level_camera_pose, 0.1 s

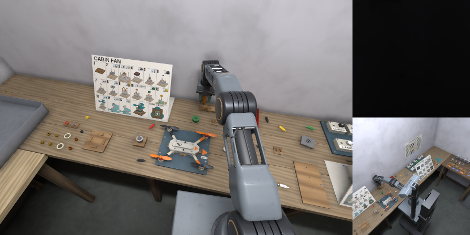R 153 656 647, 0 100 0, 98 0 -21, 38. Base. Head 8 52. Camera 748, 0 79 62, 100 0 0
R538664412500600500598500479038 B500500500 E500500

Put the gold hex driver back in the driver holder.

R539664412
